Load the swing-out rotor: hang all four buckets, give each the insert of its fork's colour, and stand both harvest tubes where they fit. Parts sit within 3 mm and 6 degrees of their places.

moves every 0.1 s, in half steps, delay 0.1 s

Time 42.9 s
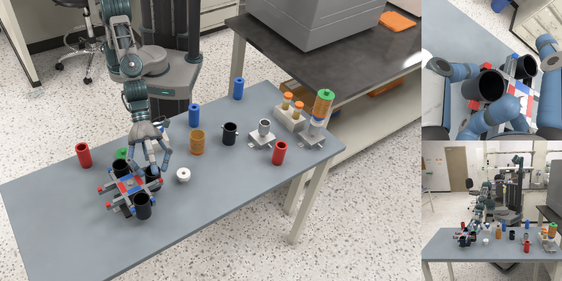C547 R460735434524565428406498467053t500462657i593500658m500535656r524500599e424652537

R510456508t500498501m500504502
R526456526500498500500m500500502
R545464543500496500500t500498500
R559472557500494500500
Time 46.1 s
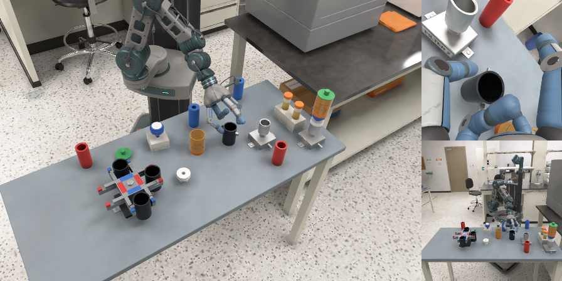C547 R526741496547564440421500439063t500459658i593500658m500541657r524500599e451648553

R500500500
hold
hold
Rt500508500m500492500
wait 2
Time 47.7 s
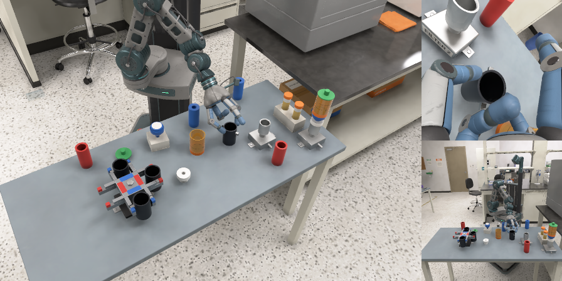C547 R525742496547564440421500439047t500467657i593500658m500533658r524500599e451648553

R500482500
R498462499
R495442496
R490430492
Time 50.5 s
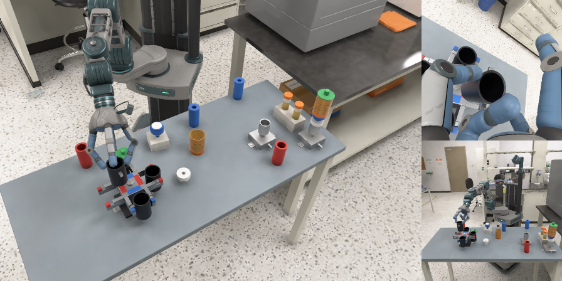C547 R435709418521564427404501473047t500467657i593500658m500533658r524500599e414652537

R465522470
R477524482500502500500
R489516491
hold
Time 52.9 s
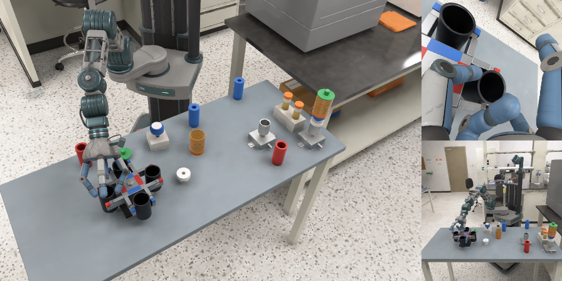C547 R428735412518564425403499476047t500467657i593500658m500533658r524500599e413660525

Rt500493500m500511500
Rt500489500m500514499
Rt500487500m500514499
Rt500496500m500504500
R500502500t500502501m500497501
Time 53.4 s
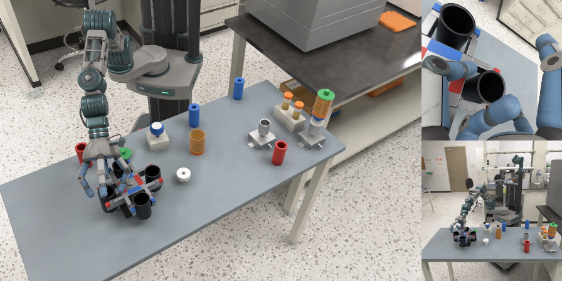C547 R428734412518564425403499476071t500456657i593500658m500546657r524500599e413660525

Rt500508501m500494501
Rt500512501
Rt500512500
Rt500502500
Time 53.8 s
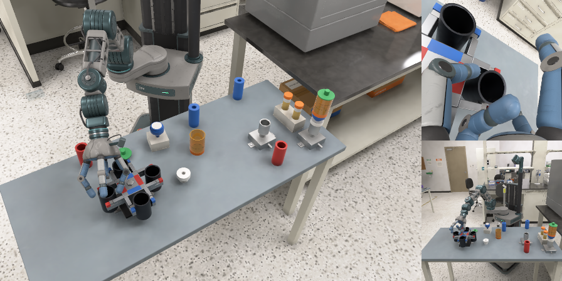C547 R428735412518564426403499476056t500466658i593500658m500541658r524500599e413660525

Rt500493499
Rt500486498
Rt500491499
Rt500496500m500500499
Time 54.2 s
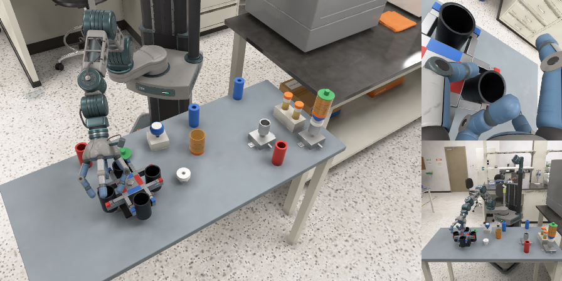C547 R428735412518564425403499476063t500459656i593500658m500541658r524500599e413660525

Rt500500502
Rt500502503
Rt500504502
Rt500505501
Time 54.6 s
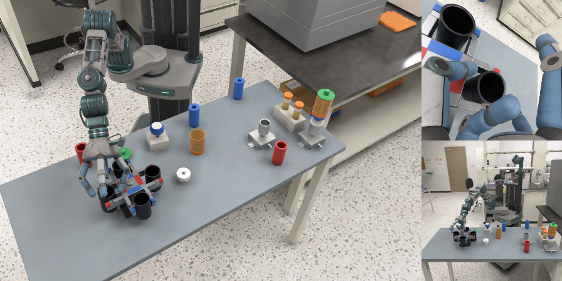C547 R428734413518564425403499476063t500459659i593500658m500541657r524500599e412660525

Rt500504499
Rt500503498
Rt500499496
Rt500496498
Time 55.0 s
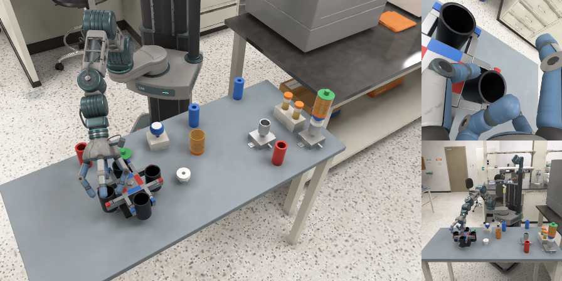C547 R428735412518564426403499476058t500463657i593500658m500541657r524500599e412660525

Rt500496500
hold
Rt500498502
Rt500497503
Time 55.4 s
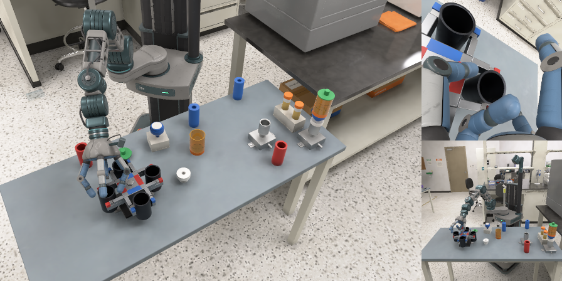C547 R428735412518564425403499476062t500460656i593500658m500541657r524500599e413660525

Rt500497503
Rt500496503
Rt500496501
Rt500496499
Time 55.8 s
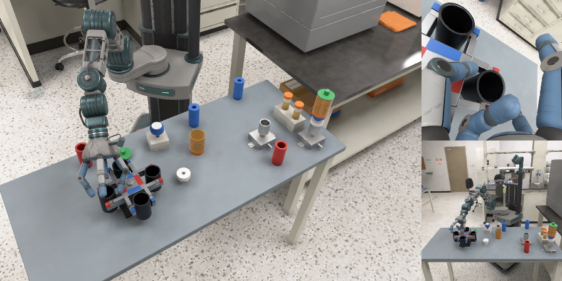C547 R428734412518564425403499476062t500459659i593500658m500541657r524500599e412660525

Rt500496497
Rt500497496
Rt500498497
Rt500500499
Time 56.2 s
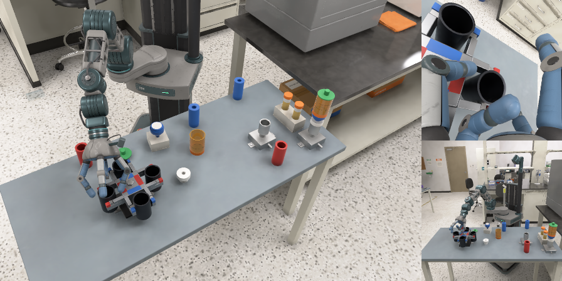C547 R428735412518564425403499476065t500457656i593500658m500541657r524500599e412660525

Rt500503502
R500496500t500506504
R500478500t500507505
R500460504t500506504
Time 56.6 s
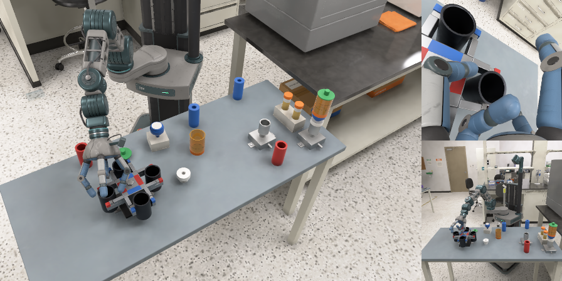C547 R428734413518564426403499476061t500460658i593500658m500541657r524500599e413660525

R513454525500498500500t500499500
R529462551500494500500t500496498e498474551
R543472574500488500500t500496497
R548480587502482501500
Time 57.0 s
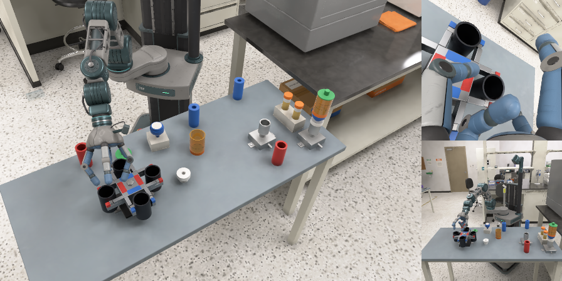C547 R432726420520564426404499473061t500461659i593500658m500541657r524500599e413655532

R553488591502478501500t500499499
R555492592502474501500
R554494594502472501500
R554496594502470501500
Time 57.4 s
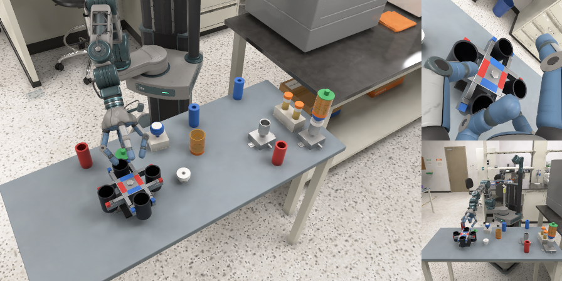C547 R444723439531565430409499458062t500459657i593500658m500541657r524500599e412649546

R556498595503468499500
R556498595503468499500
R554498594502468501500
R555500592502466501500
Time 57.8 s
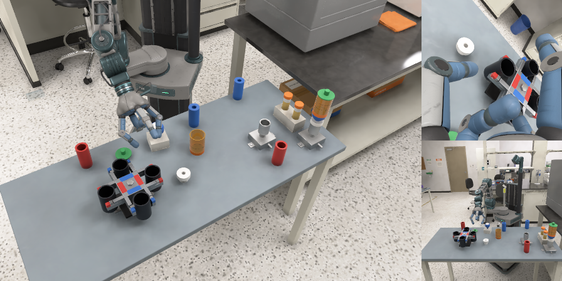C547 R456722460546565439421499439062t500459657i593500658m500541657r524500599e409646558

R555502592502466501500
R554502594504466500500
R556502595504466500500
R557502593502468501500
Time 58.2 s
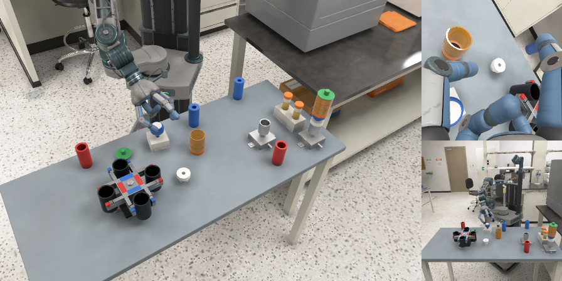C547 R467722480558566453437499422062t500459657i593500658m500541657r524500599e408645567

R557504593502470501500
R557504593502472501500
R554508590502476501500
R550510584503478499500
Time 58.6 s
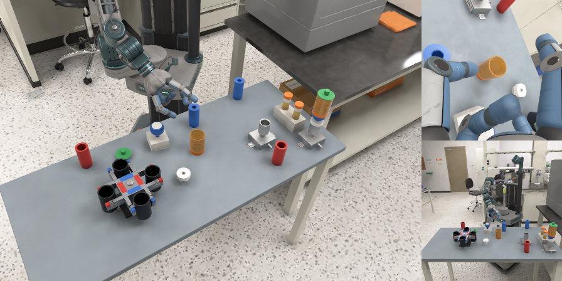C547 R479723500566567466455499411062t500459657i593500658m500541657r524500599e407644574

R543512574503482499500
R537514563500488500500
R526516546500492500500
R518518529
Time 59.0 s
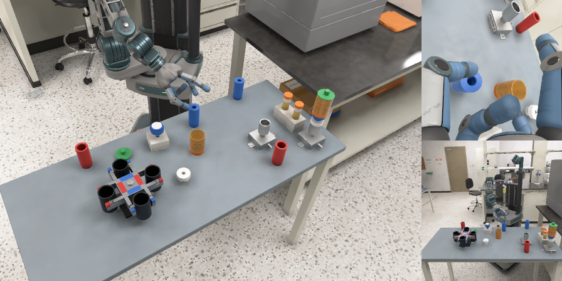C547 R488726515570567474465499406062t500459657i593500658m500541657r524500599e405645577

R509512515
hold
R500500500
hold
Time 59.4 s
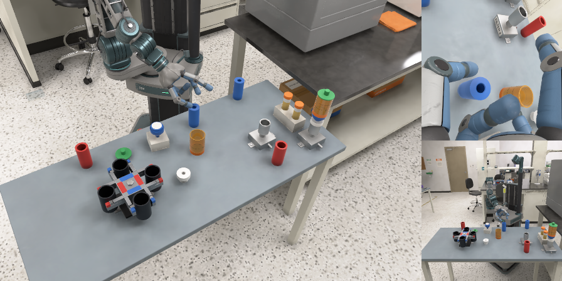C547 R490728518570567475466500406062t500459657i593500658m500541657r524500599e404645577

hold
R500516500
R500534500
R501542498
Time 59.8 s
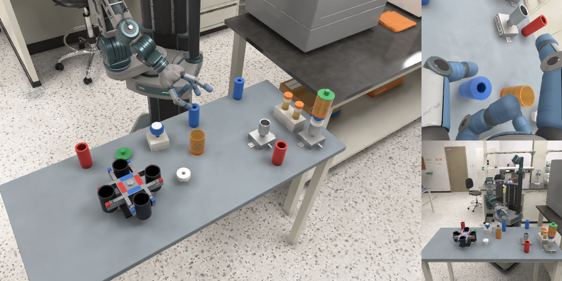C547 R490730518570567475466500406062t500459657i593500658m500541657r524500599e405645576

R498540499
R497534501
R500526500
R500514500
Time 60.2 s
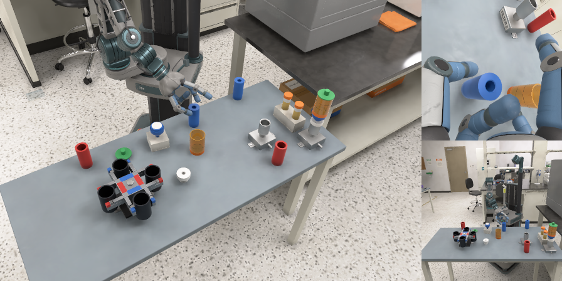C547 R490738517570567475466500406062t500459657i593500658m500541657r524500599e409644570

hold
hold
R500500500
hold
Rt500512500m500488500
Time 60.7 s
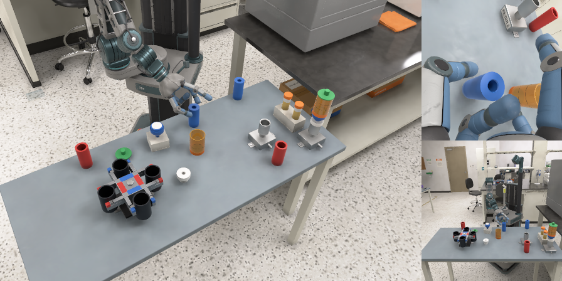C547 R490739517570567475466500406062t500459657i593500658m500541657r524500599e410645569

hold
hold
hold
Rt500502500m500498500
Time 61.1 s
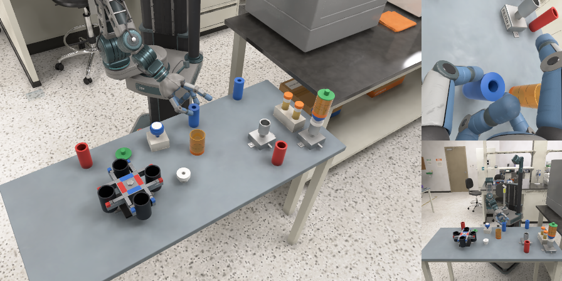C547 R490740517570567475466500406041t500470658i593500658m500530657r524500599e410645569

Rt500504500m500496500
Rt500505500m500495500
Rt500505499m500494500
Rt500505498m500493498
Rt500504497m500491497
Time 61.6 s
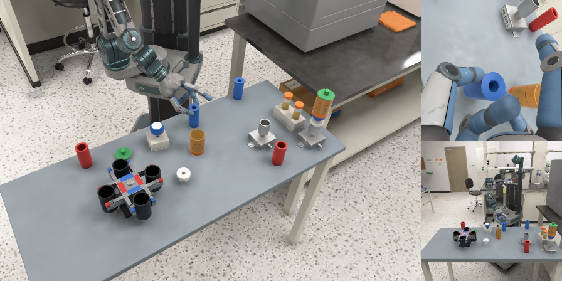C547 R490739517570567475466500406039t500472658i593500658m500530659r524500599e410645569

Rt500504496m500490495
hold
hold
R500482500
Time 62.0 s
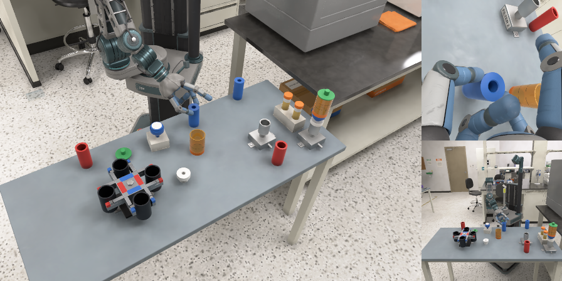C547 R490740517570567475466500406038t500471656i593500658m500528658r524500599e410645569

R500462500
R500444496500502500500
R498432490500506500500
R493420475500510500500
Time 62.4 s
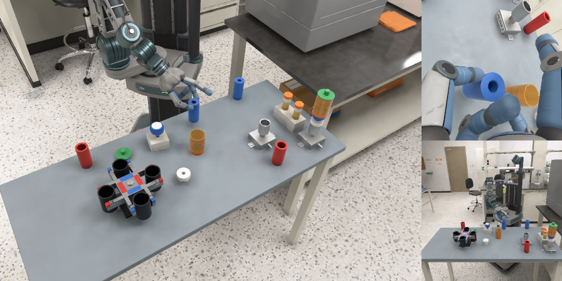C547 R490731517569567474465500406038t500471656i593500658m500528657r524500599e407644574

R488414460500516500500
R482420440500520500500
R479430426500524500500
R475442416500526500500
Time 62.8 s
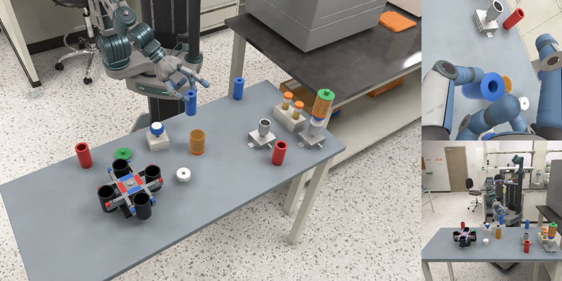C547 R486714507566567466454500411038t500471656i593500658m500528657r524500599e402645581

R473454409500528500500
R471468403498530499500
R470476401498532499500
R471482399498534499500e519500456
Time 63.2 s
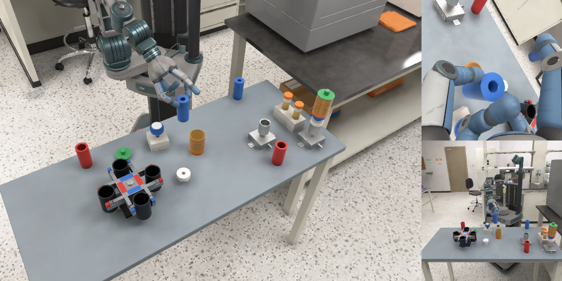C547 R480705487557567453436500423038t500471656i593500658m500528657r524500599e405645577

R471488399500534500500
R468494400498534499500
R472496395498534499500
R471500397497534501500
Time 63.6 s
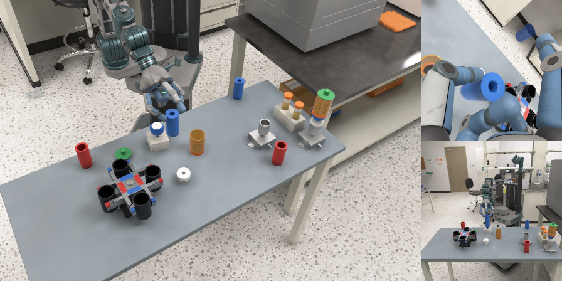C547 R474703465544567441420501441038t500471656i593500658m500528657r524500599e410645567

R469500398497534501500
R469502398497532501500
R471502397498532499500
R471502397498530499500
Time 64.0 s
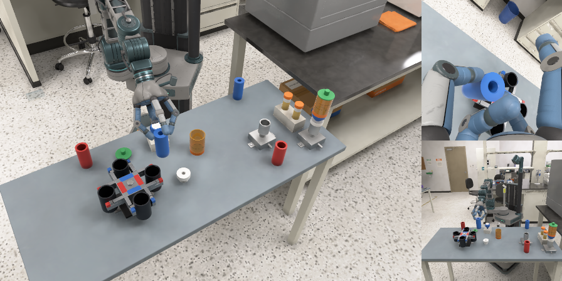C547 R467703443529567432408500461038t500471656i593500658m500528657r524500599e417647554

R471504397497526501500
R470506401499524502500e532532424
R472508406497522501500
R476510418498516499500
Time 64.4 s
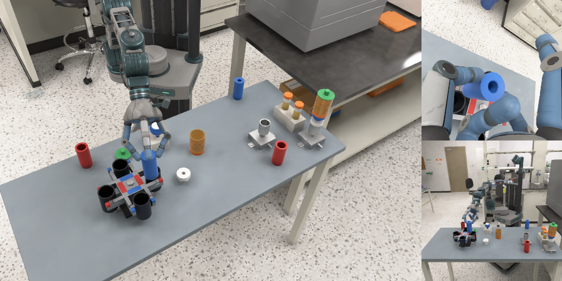C547 R460704421515568428402500479038t500471656i593500658m500528657r524500599e425652538

R483512432498512499500
R487514449
R490516466497504501500
R494510482
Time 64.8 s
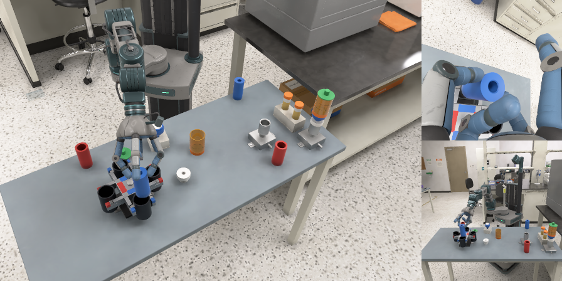C547 R456707408510567427401501487038t500471656i593500658m500528657r524500599e429658526

R500504496
hold
hold
hold
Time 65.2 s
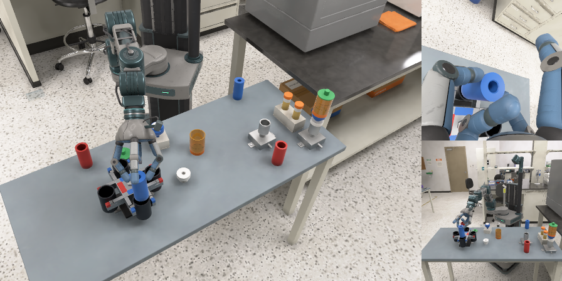C547 R455708407509567426401500487038t500471656i593500658m500528657r524500599e430659524

R500506500
R500512500501500503500
R500516500
R502516501
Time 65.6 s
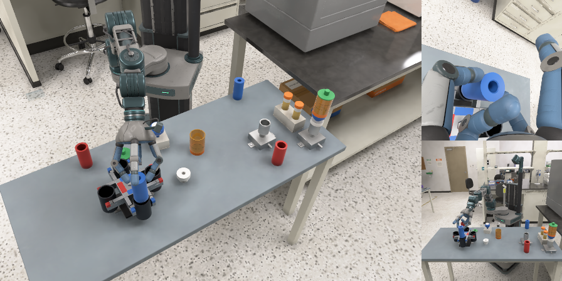C547 R455710407509567427401499487038t500471656i593500658m500528657r524500599e430660524

R499514502
R497510501
R500506500
hold
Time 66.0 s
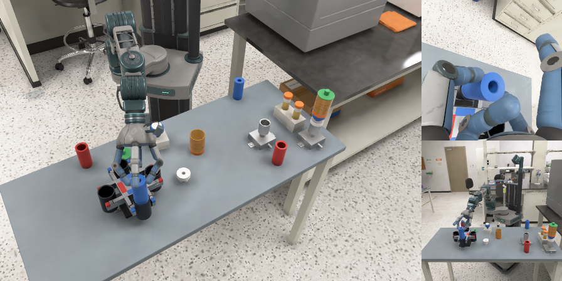C547 R455712407509567426401499487038t500471656i593500658m500528657r524500599e430660523

hold
Rt500489500m500513500
Rt500484500m500511499
Rt500482499m500511498
Rt500497501m500505500
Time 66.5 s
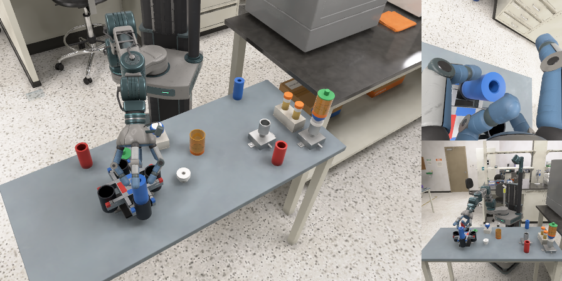C547 R455713407509567427401499487054t500462656i593500658m500536657r524500599e430660523

Rt500506501m500500501
Rm500498502
Rt500505501m500497501
hold
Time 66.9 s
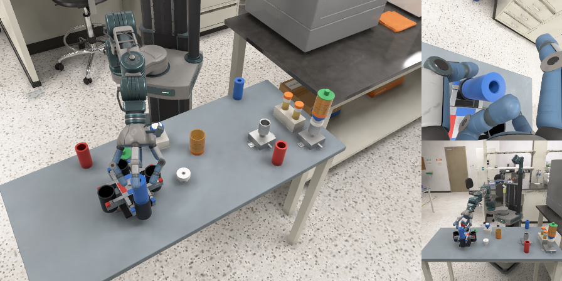C547 R455713407509567427401499487059t500461657i593500658m500539657r524500599e430660523

hold
hold
hold
R501488487
R504478474
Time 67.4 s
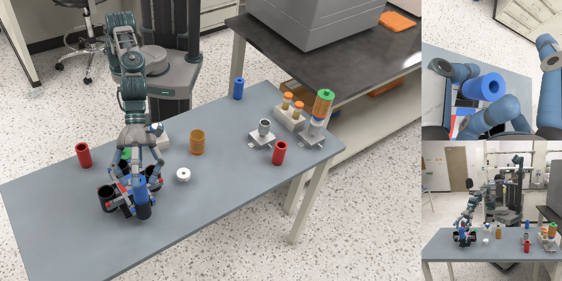C547 R455713407509567427401499487055t500463658i593500658m500537658r524500599e430660523

R505478461500498500500
R507484453499498497500
R505492452
R506500455
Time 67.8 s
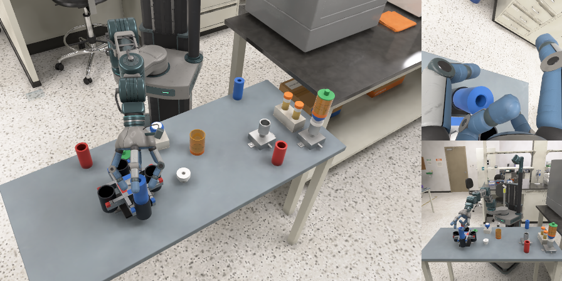C547 R456709399510567427401500486055t500463658i593500658m500537658r524500599e432663517

R505510467
R502518479
R500522489
R500524496
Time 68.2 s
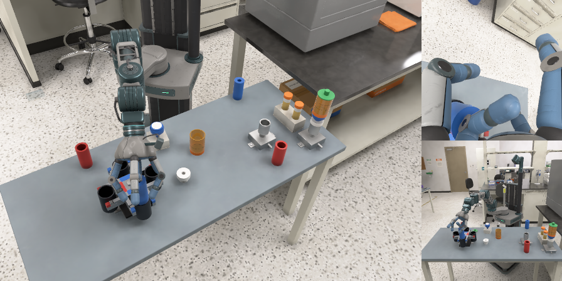C547 R458711392510567427401500486055t500463658i593500658m500537658r524500599e435668510

R501536498
R502548496r498500503
R500558496r495500508
R500564496r493500511
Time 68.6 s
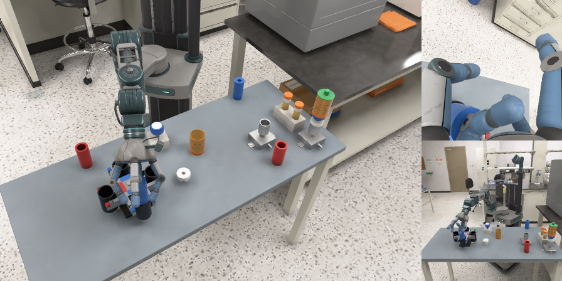C547 R458713392510567427401500486055t500463658i593500658m500537658r526500594e435669509

R500568496r493500511
R500570494
R500570494r493500510
R498568495r493500510e493522497
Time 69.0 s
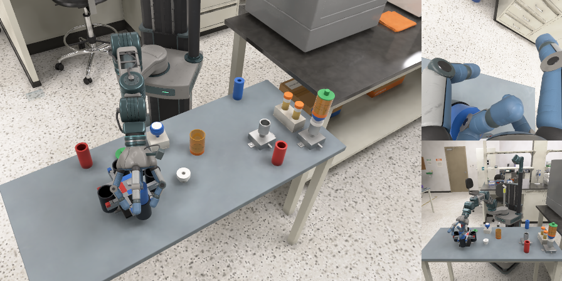C547 R458720392510568427401500486055t500463658i593500658m500537658r526500595e435671509

R498566495r493500510
R498564495r493500511
R500560496r493500512
R499556497r493500512
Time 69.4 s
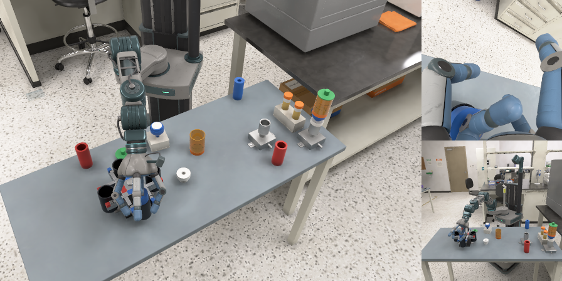C547 R458727391510568428401500486055t500463658i593500658m500537658r525500596e435674508

R499554497
R499552497r492500512
hold
R500552496r493500512
